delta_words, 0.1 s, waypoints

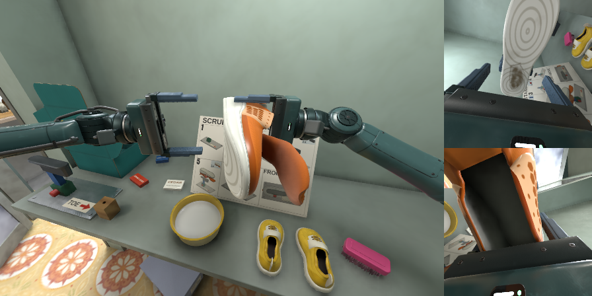R 39 139 347, -99 1 17, 0 -100 8, 85. L -58 140 315, 100 -2 0, 2 100 0, 110. Base. Head 0 32. Camera 481, 0 52 85, 100 0 0

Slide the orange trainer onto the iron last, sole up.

R right 1 up 1 tipaway 0 close 14 L right 52 up 1 near 2 cw 1 tipleft 1 B500500500 E496500
